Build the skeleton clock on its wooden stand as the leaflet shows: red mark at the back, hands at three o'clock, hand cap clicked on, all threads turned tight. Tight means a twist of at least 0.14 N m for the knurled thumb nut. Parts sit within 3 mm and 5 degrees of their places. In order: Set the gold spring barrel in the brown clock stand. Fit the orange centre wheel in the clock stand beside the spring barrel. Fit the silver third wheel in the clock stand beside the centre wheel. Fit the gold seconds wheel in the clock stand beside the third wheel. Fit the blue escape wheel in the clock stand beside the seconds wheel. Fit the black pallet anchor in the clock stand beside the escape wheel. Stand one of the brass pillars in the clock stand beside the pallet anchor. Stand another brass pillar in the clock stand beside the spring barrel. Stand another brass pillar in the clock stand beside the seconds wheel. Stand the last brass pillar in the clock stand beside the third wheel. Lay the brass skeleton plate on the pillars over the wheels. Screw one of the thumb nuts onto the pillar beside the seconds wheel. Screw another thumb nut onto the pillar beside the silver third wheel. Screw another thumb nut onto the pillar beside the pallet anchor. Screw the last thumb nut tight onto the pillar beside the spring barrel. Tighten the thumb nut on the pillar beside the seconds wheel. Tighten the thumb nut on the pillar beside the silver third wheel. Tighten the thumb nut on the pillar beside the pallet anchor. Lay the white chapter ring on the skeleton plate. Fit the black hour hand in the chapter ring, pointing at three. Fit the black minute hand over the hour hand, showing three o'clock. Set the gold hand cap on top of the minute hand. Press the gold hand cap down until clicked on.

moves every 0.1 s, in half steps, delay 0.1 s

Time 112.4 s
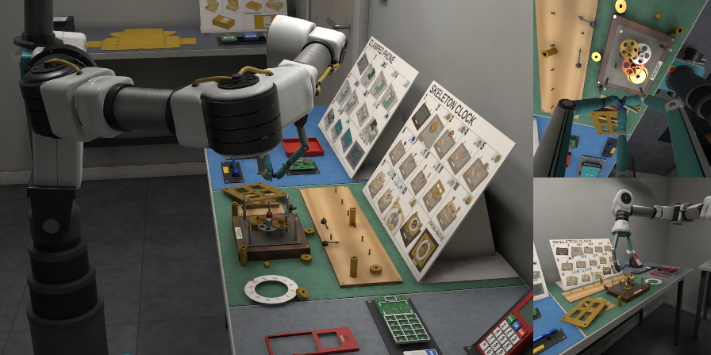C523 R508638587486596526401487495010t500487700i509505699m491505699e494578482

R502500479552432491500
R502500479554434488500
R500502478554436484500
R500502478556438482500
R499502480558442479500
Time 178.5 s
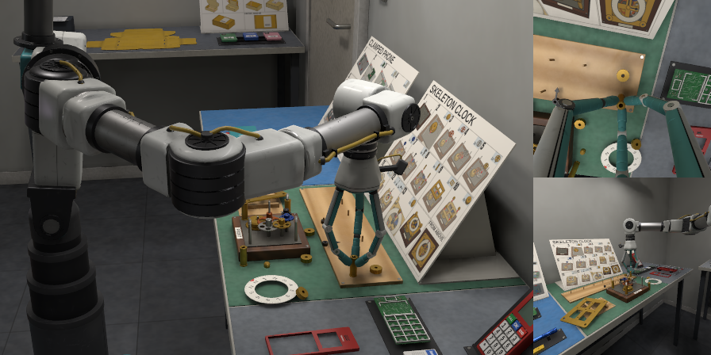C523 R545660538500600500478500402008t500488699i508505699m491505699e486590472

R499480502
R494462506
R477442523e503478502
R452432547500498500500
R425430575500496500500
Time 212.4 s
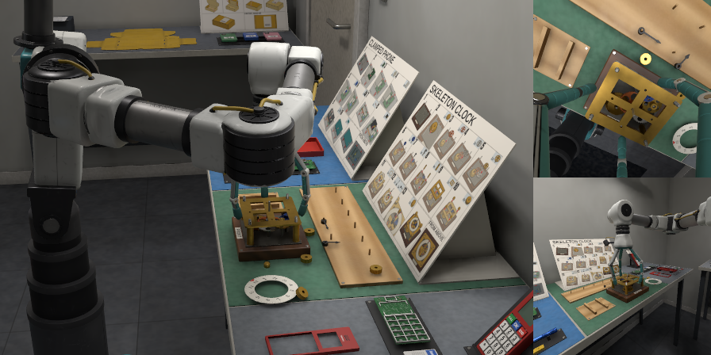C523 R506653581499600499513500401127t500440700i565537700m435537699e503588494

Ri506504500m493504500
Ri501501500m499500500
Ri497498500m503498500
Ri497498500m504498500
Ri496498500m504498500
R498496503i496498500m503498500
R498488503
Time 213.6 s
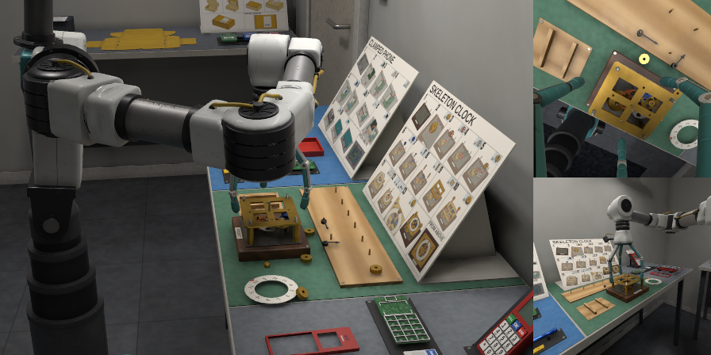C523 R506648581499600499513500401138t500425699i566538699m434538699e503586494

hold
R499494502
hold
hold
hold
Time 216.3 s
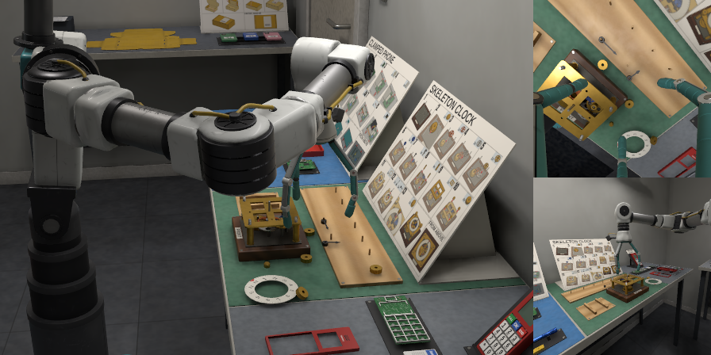C523 R529648563499600500541500409121t500435700i558534699m441534700e495587482

R558514452498478499500t500512500i489494500m510494500
R557514454498478499500t500512500i489494500m510494500
R557514454501478498500t500512500i489494500m510494500
R556514453501478498500t500512497i490494500m510494500
R557516451501478498500t500512486i490494492m510494497e491500489
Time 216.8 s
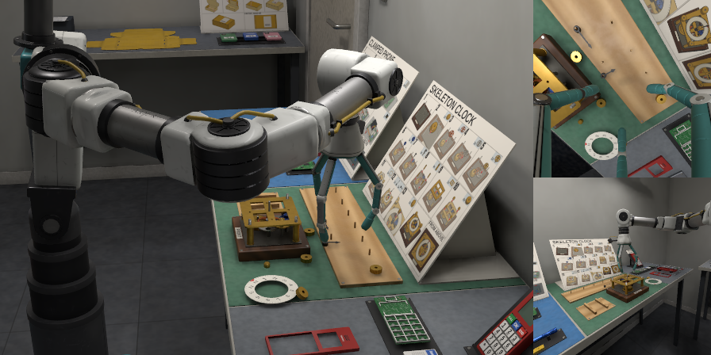C523 R541651553499600500554500416083t500455699i542524699m457525700e493588479

R556520453498476499500t500512476i490494483m510494487
R555524455498476499500t500512473i490494473m510494478
R551532460499478497500t500511482i490494476m510494472
R545540462501478498500t500510492i491495486m509495481
R534546470501480498500t500502498i493496495m509495490
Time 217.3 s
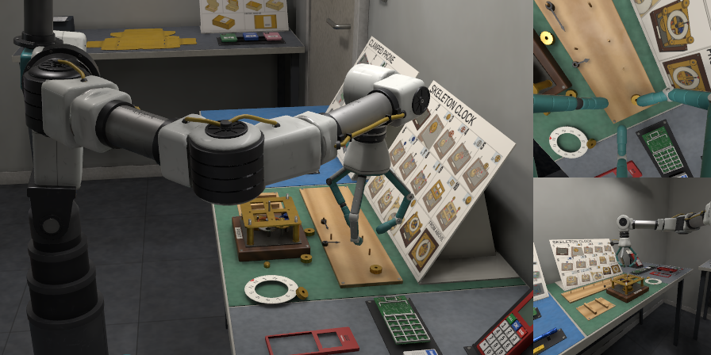C523 R552657544500600500566500425041t500475668i523513668m475514670e492589479

R527552477500480500500t500503500i497499499m502499498
R517556485498484499500t500502500i498499499m503498499
R511558491t500504498i497498498m503499498
R505544496t500501500i499499500m502499500
Rt500503499i497498499m503498499
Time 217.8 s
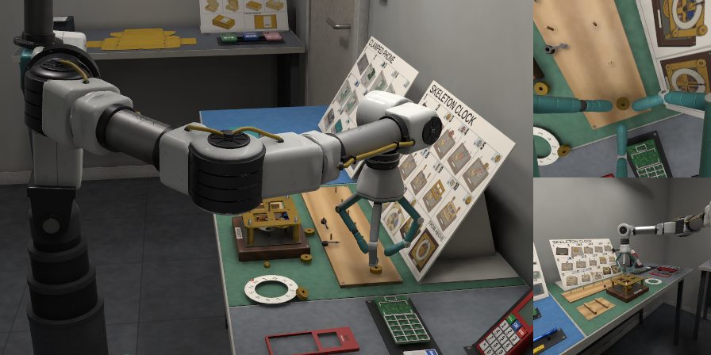C523 R556668541500600500573500432030t500479666i518511666m481511666e492593479

Rt500499501i501500501m500500501
Rt500499501
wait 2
R497498501
R497502501500498500500
R496506502
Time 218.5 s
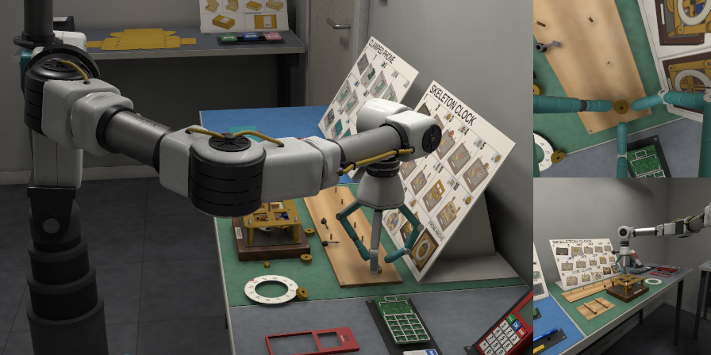C523 R556669541500600499573500432031t500478668i519511667m481511667e492593479

R498510503
R498512503
R499512502503500499500
R497512501
R497510501
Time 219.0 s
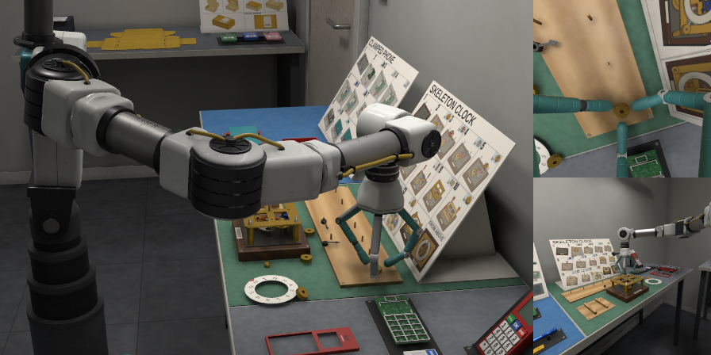C523 R556672541500600500574500433031t500478668i519511667m481511667e492594479

R496510502
hold
R497504501
R497502501
R497502501
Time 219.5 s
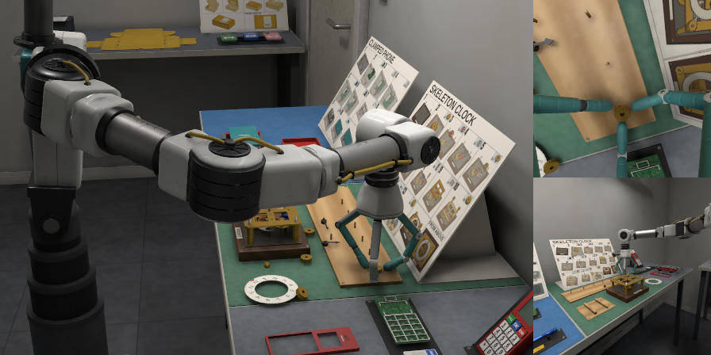C523 R556674541500600501574501433031t500478668i519511667m481511667e491595479

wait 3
Rt500503500i498499500m502499500
Rt500508500i493496500m507496500
Rt500501500i498500500m501499500
R499498502t500503498i495498498m504497498
Rt500505497i493496496m507496496
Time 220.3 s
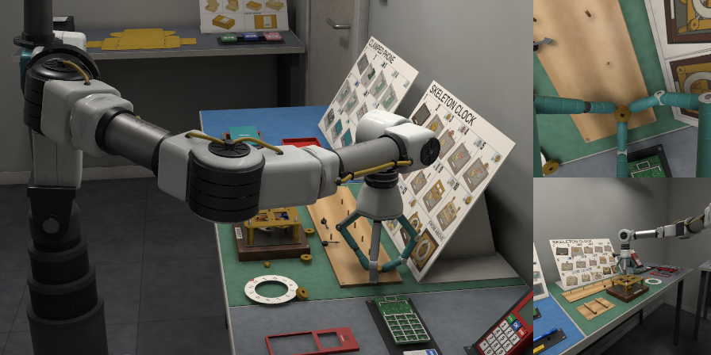C523 R556674541500600501574501433022t500483667i515509667m485509667e491595479

Rt500507497i492495496m508495496
hold
hold
Rm506497498
hold
hold
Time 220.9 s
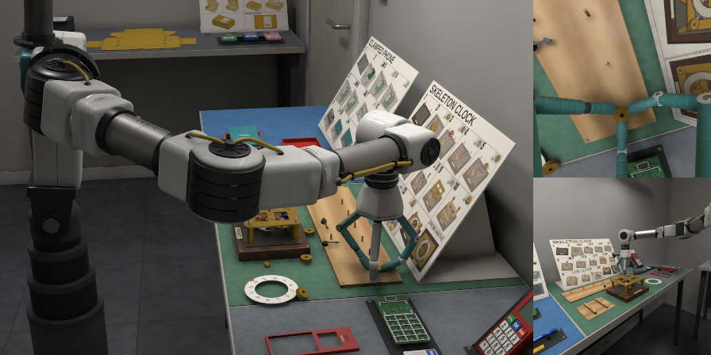C523 R556674541500600501574500433017t500485666i513507666m487507666e491595479

R491484506498490499500
R482472512498478499500
R458456527498450499500
R433448542500422500500
R413444555499398502500
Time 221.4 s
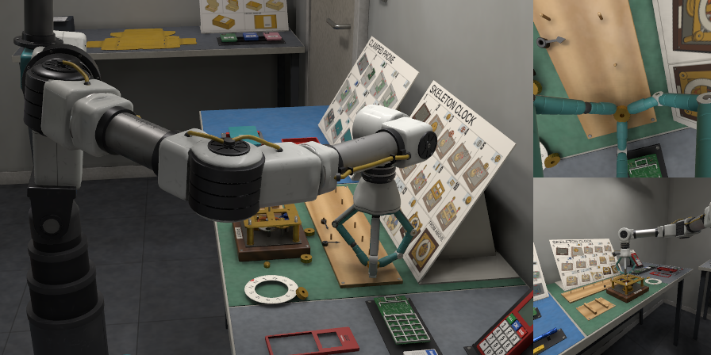C523 R553670543501600500583500444017t500485666i513507666m487507666e491593478

R403442562499386502500e496478492
R398440566499380502500e501476498
R395442567499376502500
R396444565499376502500
R399450565499382502500
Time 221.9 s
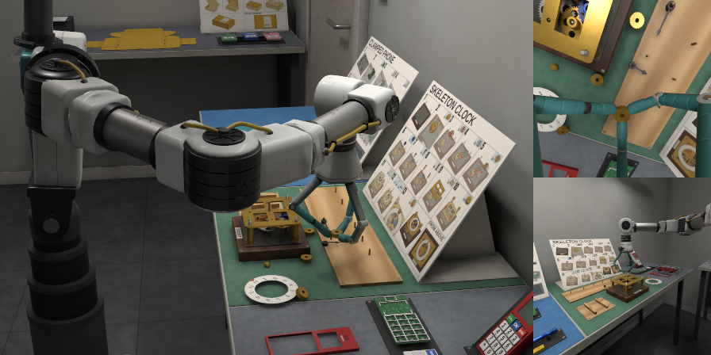C523 R534660555500600500598500518017t500485666i513507666m487507666e491589478

R413466555500402500500
R429484544499424502500
R454494529499454502500
R474498517i494497498m506496496
hold
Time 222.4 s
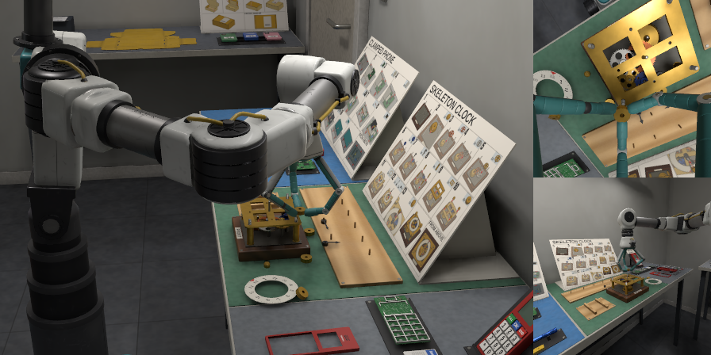C523 R520655564500600499574500567017t500485666i513507666m487507666e493588480

hold
R497498501502498501500
hold
hold
hold
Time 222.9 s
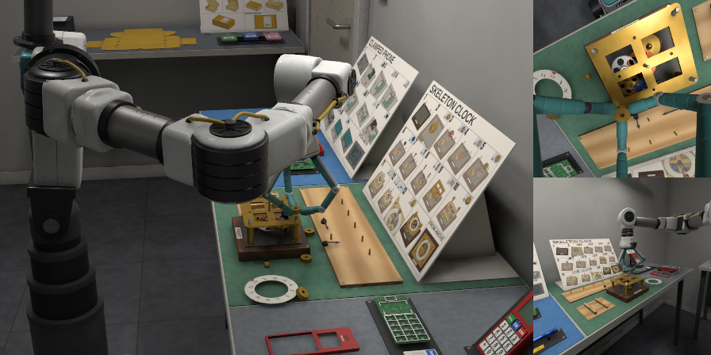C523 R519655564500600500572500569017t500485666i513508667m487507666e493589480

hold
R496500502
R496502502498502499500
hold
R498504503
hold
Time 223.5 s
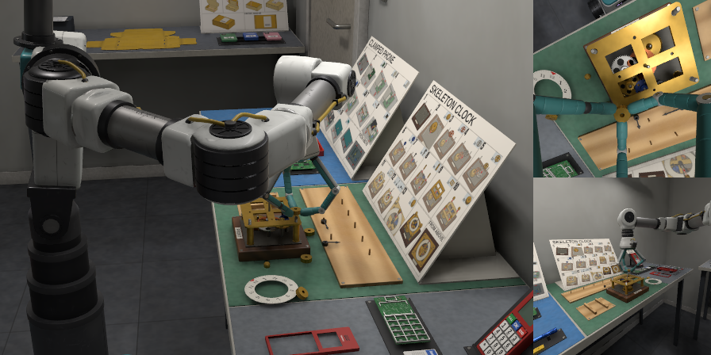C523 R519655564500600500572500569017t500485666i513508667m487507666e493589480

R499504502
hold
R497504501
R497506501
R497508501
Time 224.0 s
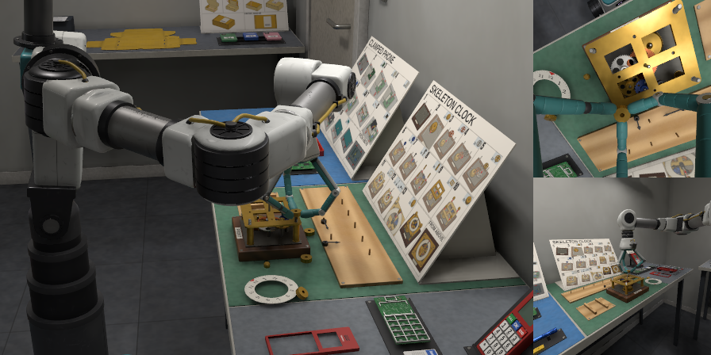C523 R519657564500600499573500569017t500485666i513508667m487507666e493589480

R497508501
R498506503i493497496m505496497
hold
hold
R497498501501500498500
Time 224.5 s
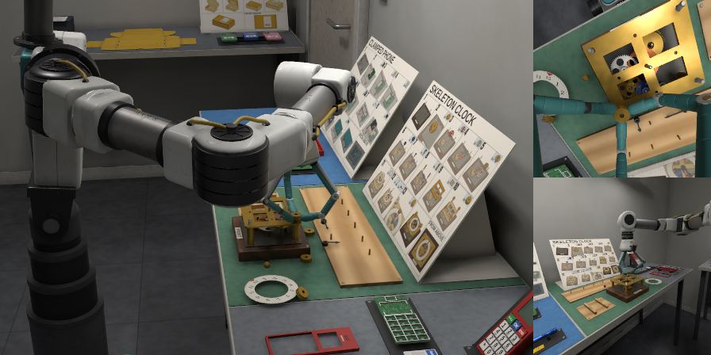C523 R519658564500600499573500569017t500485666i512508666m486507666e493590480

hold
hold
Rt500504499i495496497m507497497
R497498501500504500500
R497498501500522500500
R496498502500550500500
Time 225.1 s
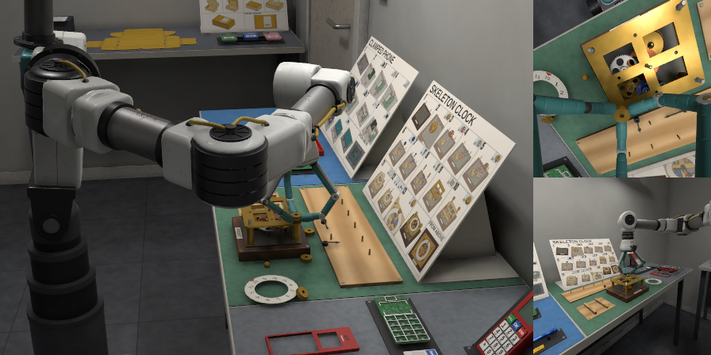C523 R519658564500600500573500568017t500485666i512508666m487507666e493590480

R496498502500586500500e498496496
R496498502498618499500
R496496502498640499500
R496496502500650500500
R497496501501654498500
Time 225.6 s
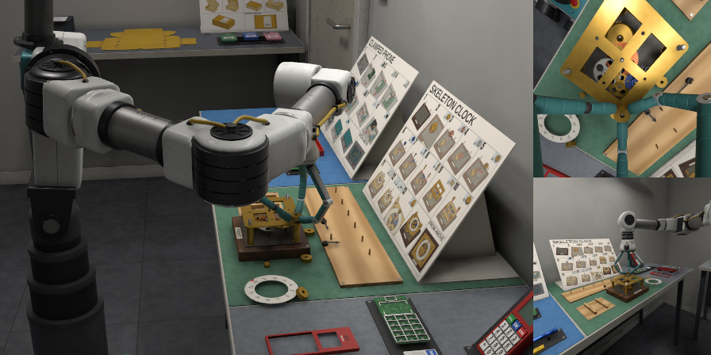C523 R519658564500600499600500510017t500485666i513507666m487508666e493590480

R497498501501656498500
R496498502499658497500e496500495
R496498502499658497500
R496496502501658498500
R496496502501656498500t500504498i493498497
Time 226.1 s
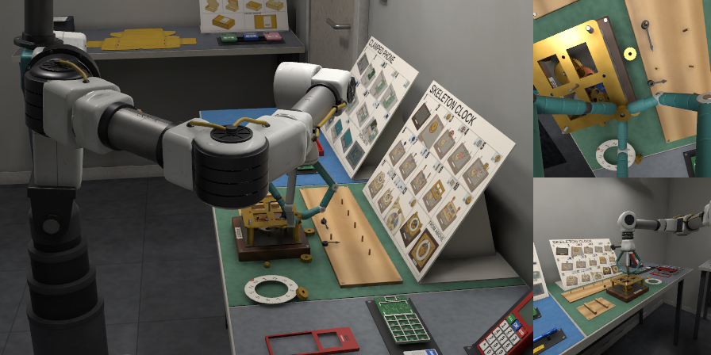C523 R519658564500600499559499419017t500485666i513507666m488508666e493590480

R497496501500656500500
R497498501500656500500e496502495
R497498501500658500500
R497496501501658498500
R497496501498658499500
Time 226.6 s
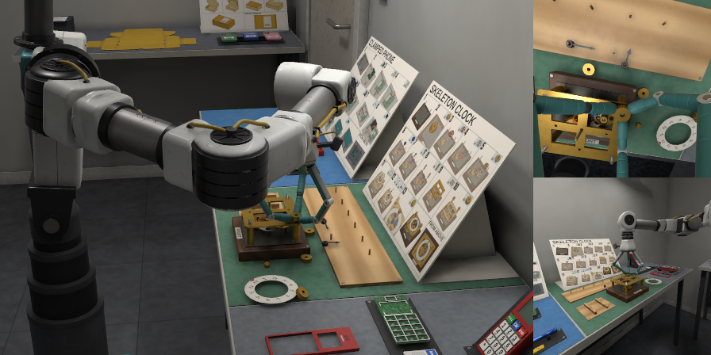C523 R519658564500600500460500408017t500485666i513508666m488507666e493591480

R497496501498656499500
R497498501500656500500e496500495
R497496501501656498500
R497496501501658498500
R496496502501658498500
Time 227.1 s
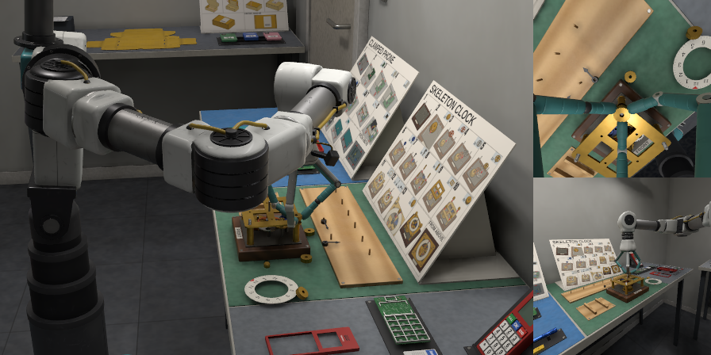C523 R519658564500600500401500487017t500485666i513507666m487507666e493591480

R496496502500658500500
R497496501500656500500
R497498501500656500500e497500498
R497498501500656500500
R496496502500658500500
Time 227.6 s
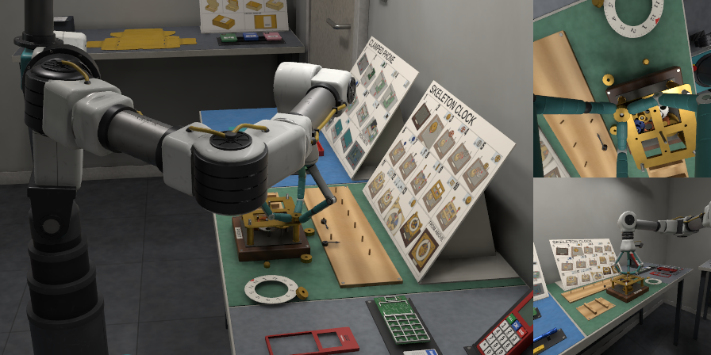C523 R519658564500600500439500579017t500485666i512508666m487507666e493592480

R496496502500650500500
R496496502500612500500
hold
hold
hold
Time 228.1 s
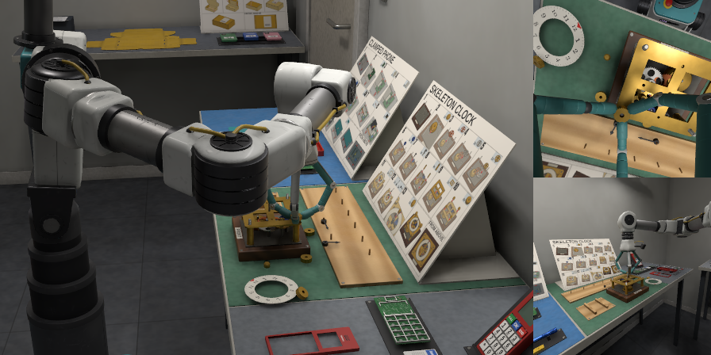C523 R519658564500600500513500599017t500485666i512508666m487508666e493593480

hold
hold
R497496501501480498500t500503498i496498498m505496497
R497496501501456498500t500501499i498499499m502499499
R497496501501416498500t500499500i501500500m500501500
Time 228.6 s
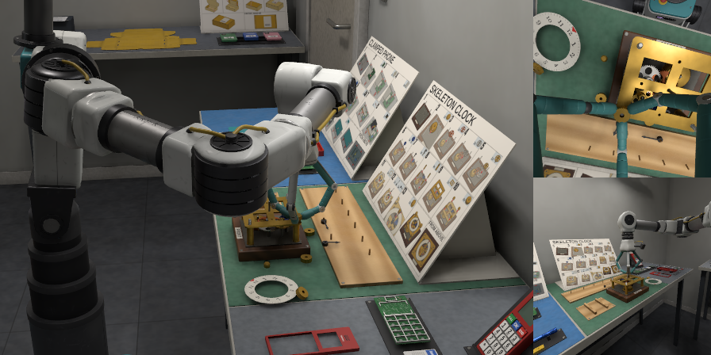C523 R519658564500600500511500599017t500485666i512508666m487507667e493593480

R496496502498382499500t500499500i501500500m499501500e499492497
R496498502498356499500t500498500i502500500m499501500
R498498503498344499500t500497500i502501500m499501500
R499498502500338500500t500497500i502501500m499501500
R499498502500336500500i502501500
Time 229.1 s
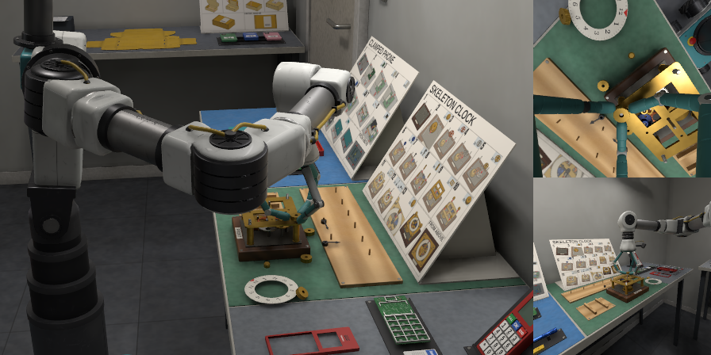C523 R519658564500600500435500576023t500482666i515509667m484509667e493592480

R497498501500336500500i502501500m499501500e496494495
R497498501500336500500t500499500m499501500
R497496501500338500500t500499501
R499496502500338500500i501500501
R499496502498336499500
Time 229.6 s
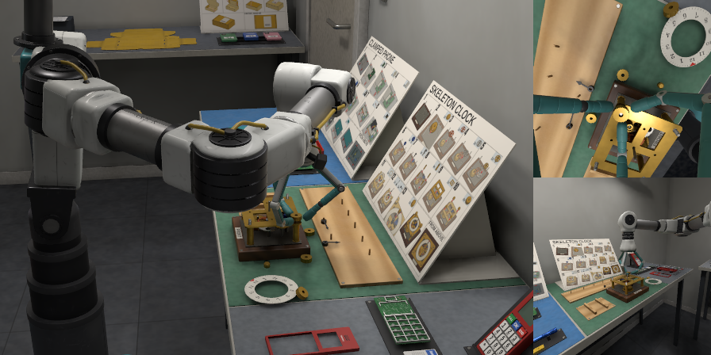C523 R519658564500600500402500478027t500479667i517510667m483510667e493591480

R498498503498336499500e500496500
R498498503498336499500
R498498503500336500500
R497498501499336502500
R497498501499336502500
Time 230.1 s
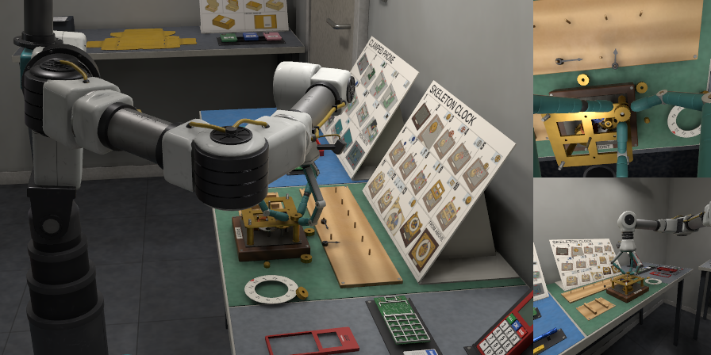C523 R519658564500600500474500403028t500479667i518510668m483510667e493591480

R497498501500336500500e496494495
R499498502500338500500
R497498501500338500500
R499496502500336500500
R497496501500336500500
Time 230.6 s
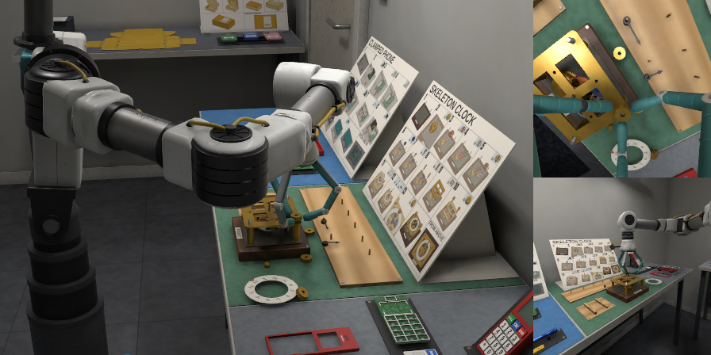C523 R519658564500600500573499432028t500479667i518510668m483510667e493590480

R499496502500336500500e497496498
R497498501499336502500
R498498503499336502500
R496498502500336500500
R497498501500344500500
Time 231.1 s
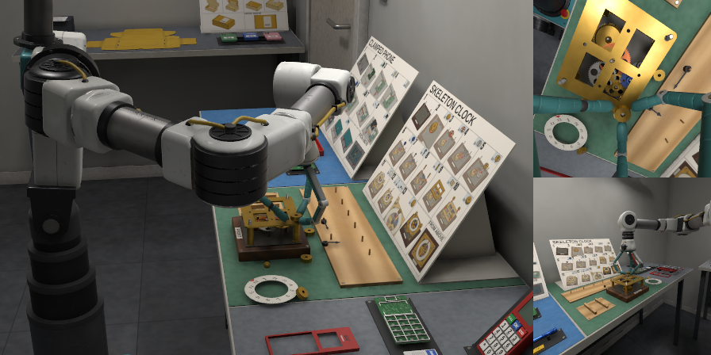C523 R519658564500600500594500533028t500479667i518510668m483510667e493590480

R497498501500386500500e496496495
R499498502498432499500
hold
hold
hold
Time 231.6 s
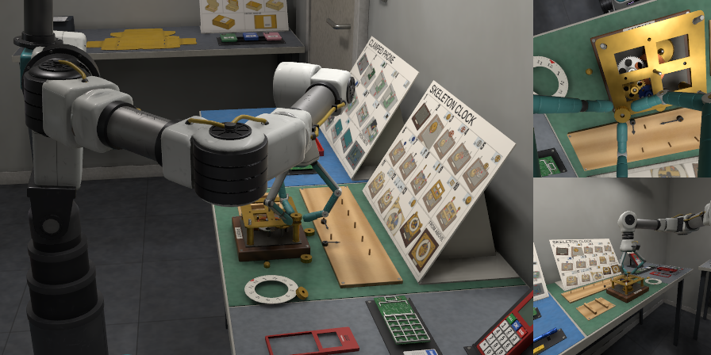C523 R519658564500600500558500581028t500479667i518510668m483510667e493589480

hold
R497498501500504500500t500503500i497498500m502499500
R497498501500512500500t500505500i496497500m504498500
R497498501500530500500t500505500i496497500
R496496502500554500500t500505500i495497500m504498500
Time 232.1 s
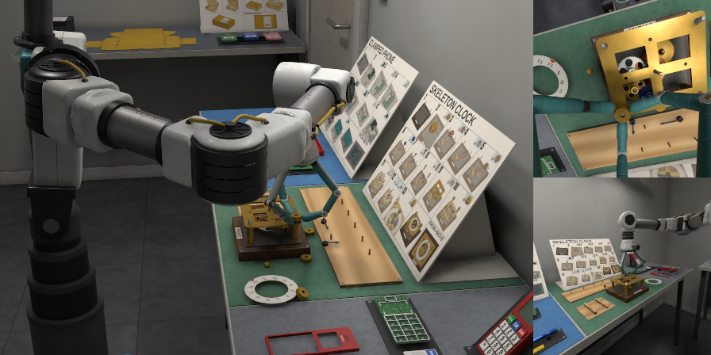C523 R519658564500600500562500579020t500484667i514508668m486509667e493589480

R496498502500590500500t500501500i499500500m500499500
R496498502500622500500t500502498i496499497m503497498
R499498502501644498500t500504497i494497496m506495496e496500495
R499498502501656498500t500505497i493497496m507495496
R499496502501660498500i492497496m507495496
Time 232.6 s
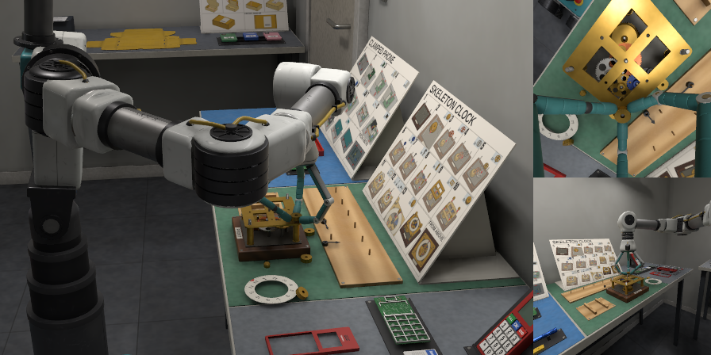C523 R519658564500600500599500514017t500486666i514506667m486508667e493590480

R497496501500662500500m507495496
R497496501500662500500
R497496501500662500500e496502495
R497496501501662498500i491498496
R497496501501660498500
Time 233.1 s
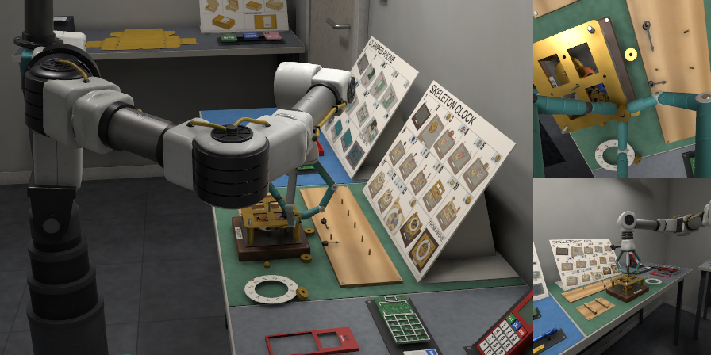C523 R519658564500600499560500420017t500486666i514506667m487508667e493590480

R497496501501660498500
R497496501500662500500
R496496502500662500500e498500496
R496496502500662500500
R496496502499662497500
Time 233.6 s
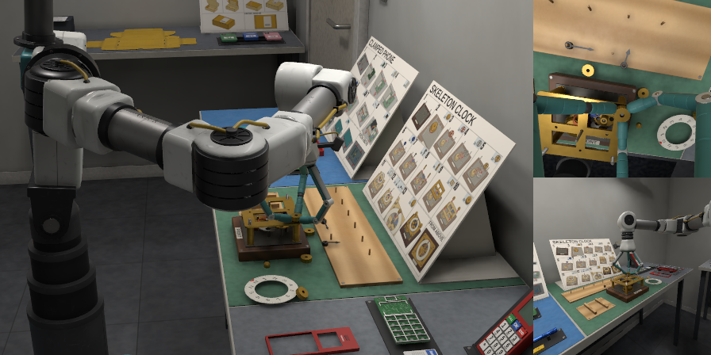C523 R520658564499600500459499409017t500485667i513507667m487508667e493591480

R494496501499662497500
R494496501499662497500
R496496502500662500500e496502495
R496496502500662500500
R496496502500662500500
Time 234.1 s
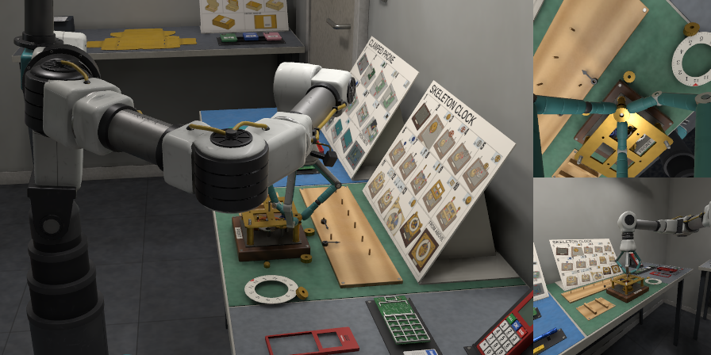C523 R519658564500600500400500493017t500485667i513507667m487508667e493592480

R496496502501660498500
R496496502501660498500
R496496502501662498500e494504494
R496498502500662500500
R496496502500662500500
